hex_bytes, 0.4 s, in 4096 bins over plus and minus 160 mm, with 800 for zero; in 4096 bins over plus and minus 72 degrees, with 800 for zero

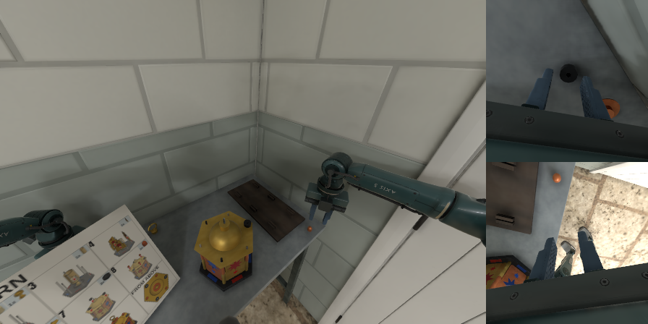R 251 455 378, 0 100 0, 91 0 -42, 31. L -545 588 303, 0 100 0, 25 0 97, 40. Base. Camera 618, 0 53 85, 100 0 0

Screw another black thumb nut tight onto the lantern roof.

800800800800800800B7F81A81D8A3800800800A3C800800800
